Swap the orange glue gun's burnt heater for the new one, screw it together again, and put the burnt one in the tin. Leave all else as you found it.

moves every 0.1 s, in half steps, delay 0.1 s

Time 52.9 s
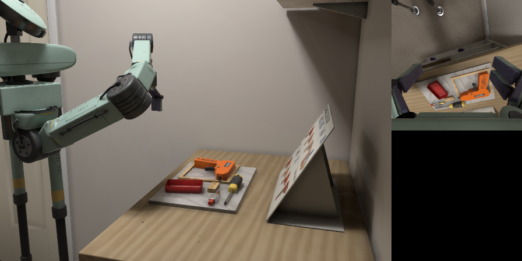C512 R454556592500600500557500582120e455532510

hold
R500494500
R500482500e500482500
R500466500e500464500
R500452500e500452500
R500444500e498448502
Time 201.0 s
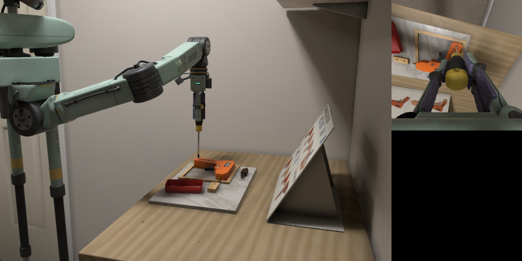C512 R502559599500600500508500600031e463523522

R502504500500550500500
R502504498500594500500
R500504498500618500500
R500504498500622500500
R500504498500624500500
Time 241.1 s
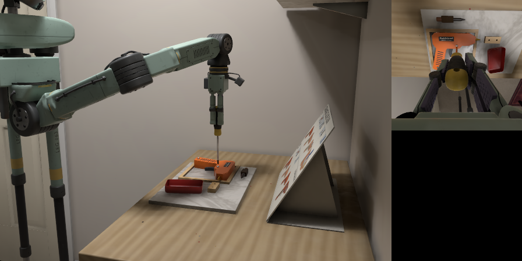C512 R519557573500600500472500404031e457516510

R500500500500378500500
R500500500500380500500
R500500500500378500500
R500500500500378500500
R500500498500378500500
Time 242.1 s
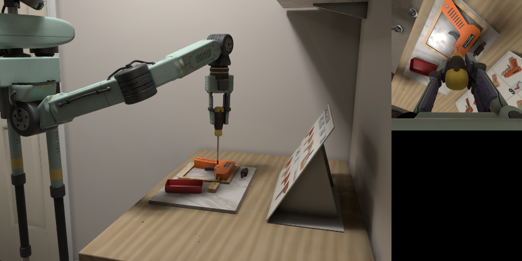C512 R519557572499600500592501540031e460522510

R500500502500376500500
R500500500500376500500
R500500500500380500500e496486501
R500500500500386498500
R500508500500426500500
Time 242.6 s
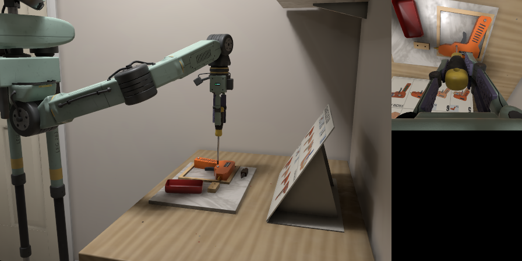C512 R519557572500600500507500600031e460523510

R500518502
R500516500
R500506500
R500504500500500500500
hold
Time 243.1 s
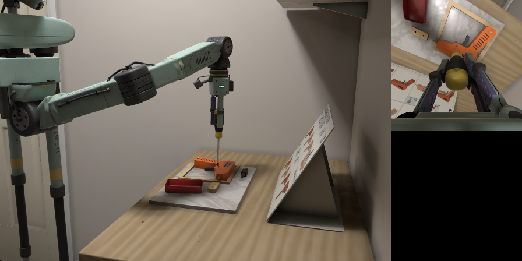C512 R519559573500600500485500599031e460523509

R500504500500506500500
R500504500500544500500
R502504500500586500500
R502504500500608500500
R500504500500612500500
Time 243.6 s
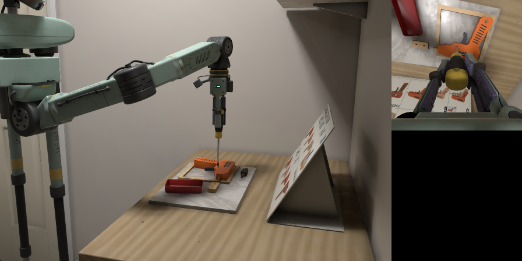C512 R519559573500600500522500597031e459522509

R500504498500616500500
R500504500500614500500
R500504500500614500500
R500504500498614500500
R500504500500616500500e492476501
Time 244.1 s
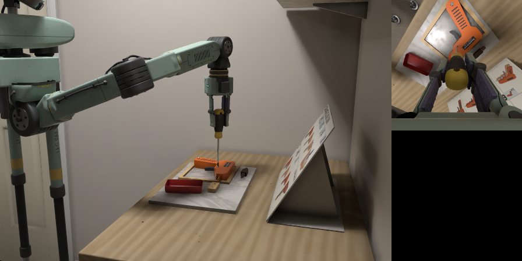C512 R519559572500600500590500543031e458519509

R500504498500614500500
R500504498500612500500
R500504500500614502500
R500504500500616502500
R500504500500608500500e500502500
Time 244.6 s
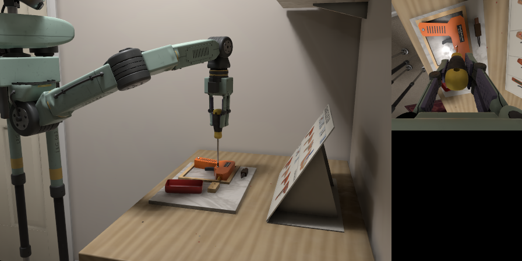C512 R519559572500600500580500439031e456513509

R500504500500570500500
R500504500500530502500
R500504500500510502500
hold
hold
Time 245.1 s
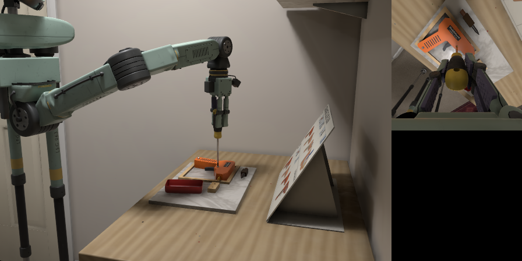C512 R519559573500600500550500413031e456513510

R500504500500494502500
R500502500500488502500
R500500500500490500500
R500498498
R500490498
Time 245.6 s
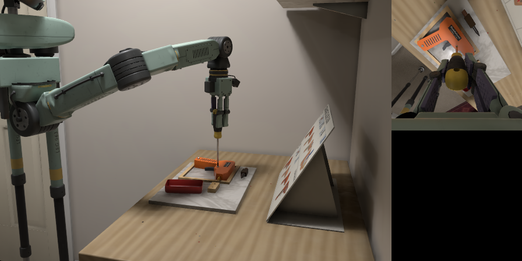C512 R519559573500600500555500417031e456513510

R502480498500498502500
R501472486498494502500
R502472467495488505500
R506482432492476510500
R508496403488466514500
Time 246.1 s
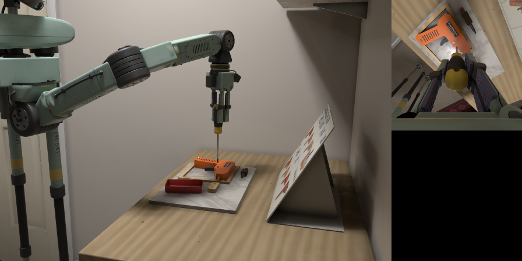C512 R519554568498600498560500420031e455512510

R510508388485462517500
R509508384483462515500
R509506384480460514500
R511506382480460512500
R511506384480460512500
